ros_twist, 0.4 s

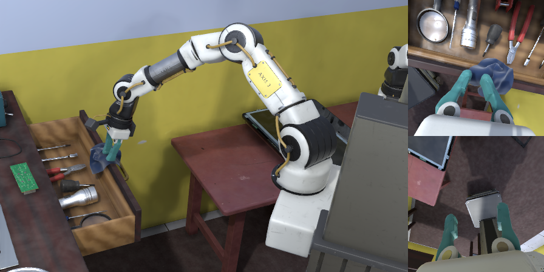R 445 8 391, 0 0 -100, 0 -100 0, 72. L 91 682 298, -18 18 -97, 71 71 -1, 16. Camera -1049 112 1226, 80 22 -56, 32 -94 9

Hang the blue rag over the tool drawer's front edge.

right_twist: {linear: {x: 0.000, y: 0.000, z: 0.000}, angular: {x: 0.00, y: 0.00, z: 0.00}}
right_gripper: {position: 0.072}
left_twist: {linear: {x: -0.001, y: 0.001, z: -0.022}, angular: {x: 0.00, y: 0.00, z: 0.00}}
left_gripper: {position: 0.016}
